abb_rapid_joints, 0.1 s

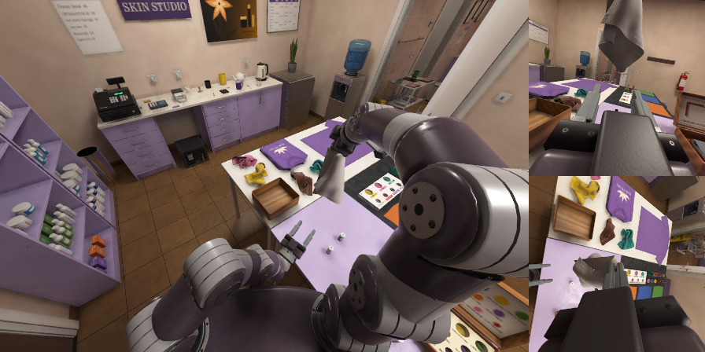R joints 13 3 -6 109 6 33 -76, 502 -280 1403, 64 -9 -76, 64 -49 60, 2. L joints -54 56 80 32 8 -95 -2, 390 -212 1054, 67 -68 29, -71 -70 0, 55. Torso joints 877. Base. Camera 23 -7 1755, 70 -4 -71, -6 -100 0
T_ROB_R: MoveAbsJ [13.1,3.1,-5.8,109.5,5.8,32.9,-75.7], vmax, fine, tool0;
T_ROB_R: g_MoveTo 1.9;
T_ROB_L: MoveAbsJ [-54.1,56.2,80.3,31.7,8.5,-95.0,-1.6], vmax, fine, tool0;
T_ROB_L: g_MoveTo 55.1;
Set_torso [876.8];
Set_base [0.0,0.0,0.0];

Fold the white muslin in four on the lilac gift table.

T_ROB_R: MoveAbsJ [12.6,1.7,-6.0,110.0,6.2,30.9,-70.1], vmax, fine, tool0;
T_ROB_R: g_MoveTo 0.0;
T_ROB_L: MoveAbsJ [-54.3,57.7,79.3,30.4,8.5,-96.5,-2.0], vmax, fine, tool0;
T_ROB_L: g_MoveTo 54.9;
